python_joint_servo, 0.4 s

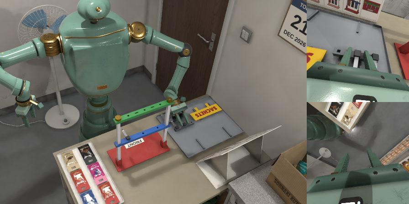R joints 93 76 -83 108 -128 120 -69, 399 -410 352, 1 0 -100, 87 -49 0, 55. L joints 52 66 -121 94 -28 -64 -16, 394 455 39, 85 15 -51, 18 -98 1, 36. Torso joints 454. Base. Camera 1556 -291 1543, -65 29 -70, 35 94 7
right.servo_j([1.631, 1.329, -1.440, 1.886, -2.242, 2.099, -1.210])
right.gripper.move(0.055)
left.servo_j([0.908, 1.157, -2.110, 1.649, -0.482, -1.112, -0.279])
left.gripper.move(0.036)
torso.move(0.454)
base.move(0.000, 0.000, 0.000)

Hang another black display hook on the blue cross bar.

left.servo_j([0.907, 1.155, -2.110, 1.645, -0.481, -1.111, -0.278])
left.gripper.move(0.000)
